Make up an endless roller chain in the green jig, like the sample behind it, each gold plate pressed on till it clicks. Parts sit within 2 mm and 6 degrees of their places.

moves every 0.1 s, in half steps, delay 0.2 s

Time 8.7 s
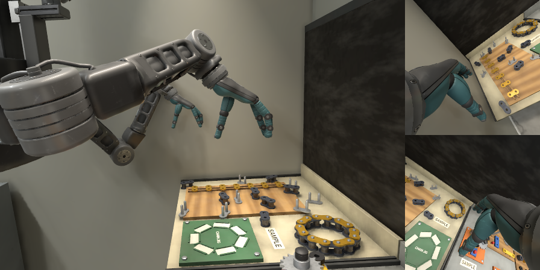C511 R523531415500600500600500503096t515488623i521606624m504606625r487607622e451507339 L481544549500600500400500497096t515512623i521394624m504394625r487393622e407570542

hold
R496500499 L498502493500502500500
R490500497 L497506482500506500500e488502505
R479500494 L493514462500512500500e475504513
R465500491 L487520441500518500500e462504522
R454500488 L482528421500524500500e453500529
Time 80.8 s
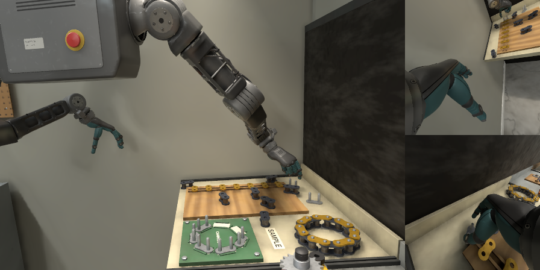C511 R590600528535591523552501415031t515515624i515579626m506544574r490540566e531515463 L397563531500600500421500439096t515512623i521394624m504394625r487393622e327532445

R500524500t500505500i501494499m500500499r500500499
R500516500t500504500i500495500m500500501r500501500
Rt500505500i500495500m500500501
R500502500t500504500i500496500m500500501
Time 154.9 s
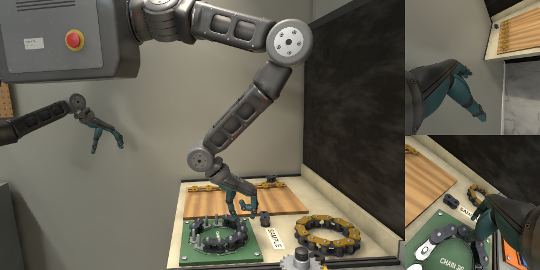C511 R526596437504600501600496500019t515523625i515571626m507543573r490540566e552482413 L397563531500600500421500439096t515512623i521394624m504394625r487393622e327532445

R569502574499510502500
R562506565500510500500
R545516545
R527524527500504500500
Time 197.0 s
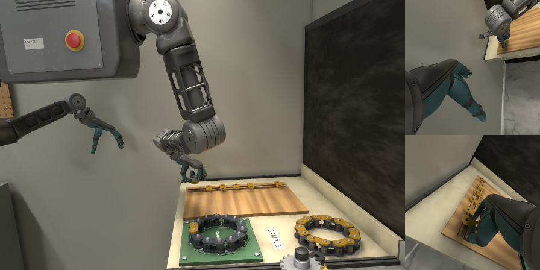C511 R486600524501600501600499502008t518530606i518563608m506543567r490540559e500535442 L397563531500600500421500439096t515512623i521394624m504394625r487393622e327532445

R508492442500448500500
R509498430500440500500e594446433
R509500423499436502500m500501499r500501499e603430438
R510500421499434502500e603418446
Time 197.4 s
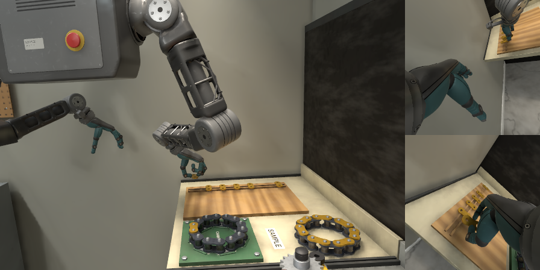C511 R487594515501600501596499528008t518530606i518563608m506543564r490542557e512531432 L397563531500600500421500439096t515512623i521394624m504394625r487393622e327532445

R510500421501434503500e597410459
R509500423501434503500e590402473
R509500423499434502500
R509500423499434502500
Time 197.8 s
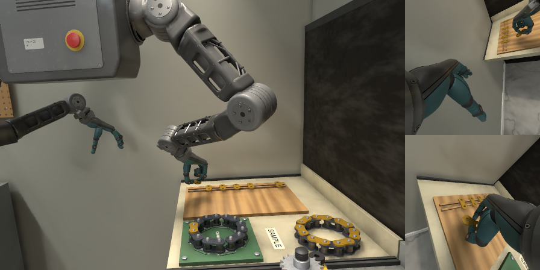C511 R489594499500600502572499570008t518530606i518563608m506544563r490543556e533514420 L397563531500600500421500439096t515512623i521394624m504394625r487393622e327532445

R509500423499434502500
R511500424499434502500
R510500426499434504500
R508500425499434504500
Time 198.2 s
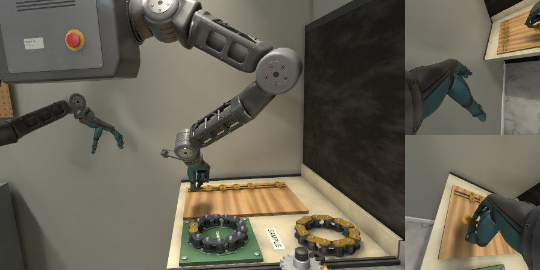C511 R491594482499600501530499596008t518530606i518563608m506544563r490543556e549493419 L397563531500600500421500439096t515512623i521394624m504394625r487393622e327532445

R509500423499434502500
R507500423497434501500
R508500427497434501500
R507502435499442502500
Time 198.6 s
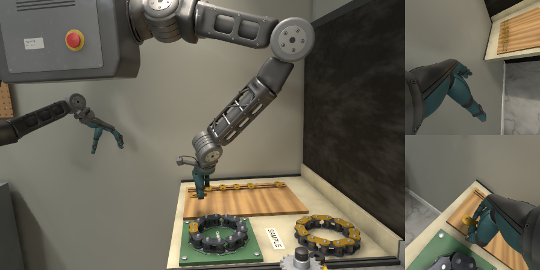C511 R493594465497600500480500598008t518530606i518563608m506544563r490543556e556477423 L397563531500600500421500439096t515512623i521394624m504394625r487393622e327532445

R507508444499452502500
R504522461497468501500
R502532480498482499500
R500530494500492500500
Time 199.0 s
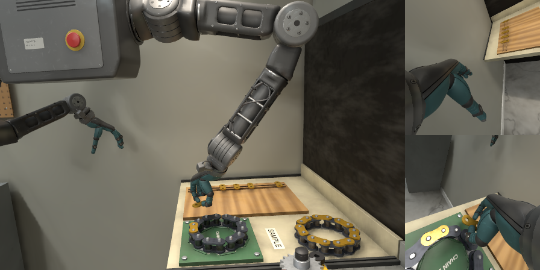C511 R495595450497600498441500581008t518530606i518563608m506544563r490543556e558470426 L397563531500600500421500439096t515512623i521394624m504394625r487393622e327532445

R498522499
R499512502
hold
hold
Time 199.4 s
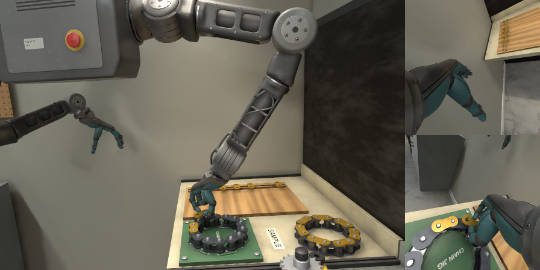C511 R495601448498600497434501575008t518530606i518563608m506544563r490543556e557474424 L397563531500600500421500439096t515512623i521394624m504394625r487393622e327532445

hold
hold
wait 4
R503500499501498503500
R503502499503494505500
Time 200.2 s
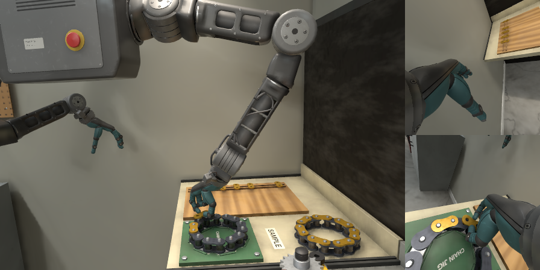C511 R495602448498600497434501575008t518530606i518563608m506544563r490543556e557475423 L397563531500600500421500439096t515512623i521394624m504394625r487393622e327532445

R503502497503494503500
R503502499503496503500
R502504501
R501506503
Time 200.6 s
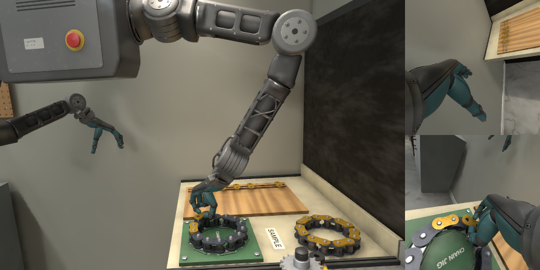C511 R495602447496600499432498573008t518530606i518563608m506544563r490543556e557475423 L397563531500600500421500439096t515512623i521394624m504394625r487393622e327532445

R500506500
R500504500
R500506500
R500506500
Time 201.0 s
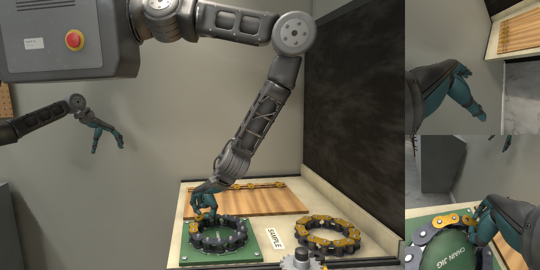C511 R496603447495600499431497573008t518530606i518563608m506544563r490543556e556475423 L397563531500600500421500439096t515512623i521394624m504394625r487393622e327532445

R500506500
Rt499505498i501493497m500501500
R501502498t500502499i501498499m500501500
Rt500499500i500501500m500499500
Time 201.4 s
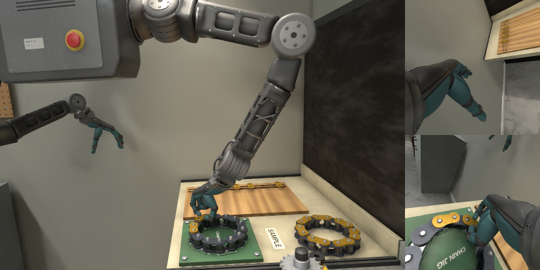C511 R496604448495600499431497573008t518530606i518563608m506544563r490543556e556477423 L397563531500600500421500439096t515512623i521394624m504394625r487393622e327532445

Rt500496501i500503500m500499500
Rt499494500i499505500
Rt499494500i499507500m500499505r500498504
Ri499504500m500499507r500499505
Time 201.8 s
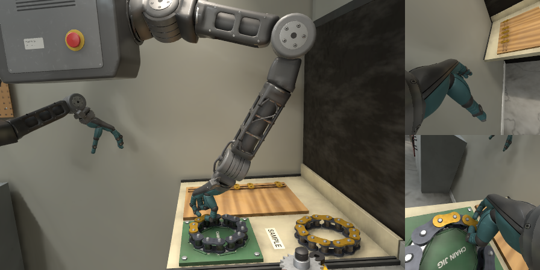C511 R496604447495600499431497573011t518528607i518565608m506544563r490543556e556477422 L397563531500600500421500439096t515512623i521394624m504394625r487393622e327532445

Rt500499500m500499507r500500506
R499498502m500501506r500499506
R499488502m500501504
R500474500r500499503
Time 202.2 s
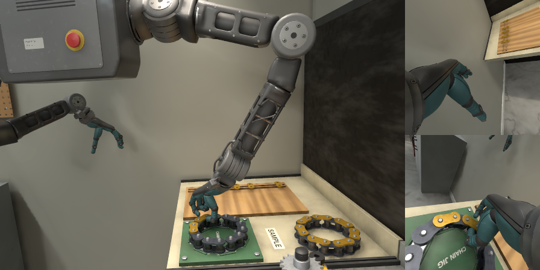C511 R496604447495600499431497573018t517524606i517570608m506543570r490542562e556477422 L397563531500600500421500439096t515512623i521394624m504394625r487393622e327532445

R505460506500504500500
R510454516500512500500m500500501r500500501
R520466531500526500500
R529484547501540498500
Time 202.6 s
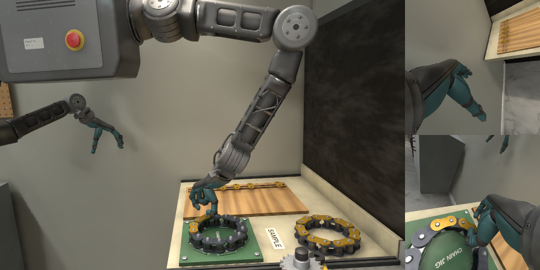C511 R496598448495600499433497574018t517524606i517570608m506544574r490540565e557472425 L397563531500600500421500439096t515512623i521394624m504394625r487393622e327532445

R539496562501554498500
R547500573501562498500
R552500577501566498500
R552500577501568498500
